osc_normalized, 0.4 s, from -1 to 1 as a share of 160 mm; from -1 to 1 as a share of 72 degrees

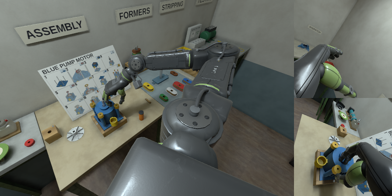R 366 -384 978, 7 5 -100, 78 62 9, 33, tips 15 23 124, 24 71 125, 6 70 125, -10 40 66, -22 39 60. L 432 335 1412, 95 -26 -16, -30 -91 -29, 96, tips 15 12 123, 21 -106 124, 4 -106 125, -13 -107 122, -28 -104 102. Base. Head -65 45. Camera 54 -74 1427, 30 -64 -71, -91 -43 0

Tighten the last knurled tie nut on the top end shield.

[0.002, -0.015, -0.100, -0.001, 0.005, 0.206, 0.33, 0.000, 0.000, 0.000, 0.000, 0.000, 0.000, 0.000, 0.000, 0.000, 0.000, 0.000, 0.000, 0.000, 0.000, 0.000, 0.003, -0.001, -0.001, 0.000, 0.000, 0.000, -1.00, 0.000, 0.000, 0.000, 0.000, 0.000, 0.000, 0.000, 0.000, 0.000, 0.000, 0.000, 0.000, 0.000, 0.000, 0.000, 0.000, 0.000, 0.000, 0.000, 0.000]
